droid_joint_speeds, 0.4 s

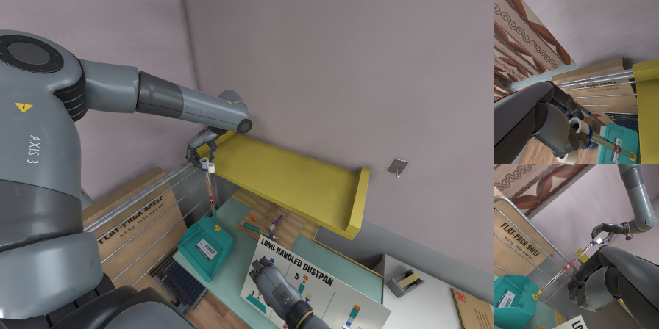R joints 45 49 -101 120 -70 -34 108, 310 113 1146, 39 55 -74, 21 73 65, 0, tips 15 42 122, 24 52 125, 6 52 125, -13 51 121. L joints -51 143 44 102 110 -99 157, 484 412 1333, -1 0 -100, 57 -82 0, 22, tips 17 -26 124, 25 -63 125, 6 -67 124, -14 -60 121. Torso joints 930. Head 29 38. Camera 126 42 1698, 69 38 -62, 48 -88 0

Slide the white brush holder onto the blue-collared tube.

[0.00, 0.00, 0.00, 0.00, 0.00, 0.00, 0.00, 1.00, 0.000, 0.000, 0.000, 0.000, 0.000, 0.000, 0.000, 0.000, 0.000, 0.000, 0.000, 0.000, -0.07, 0.07, 0.00, -0.09, 0.10, 0.01, 0.13, 0.93, 0.000, 0.000, 0.000, 0.000, 0.000, 0.000, 0.000, 0.000, 0.000, 0.000, 0.000, 0.000, 0.000, 0.00, 0.00]
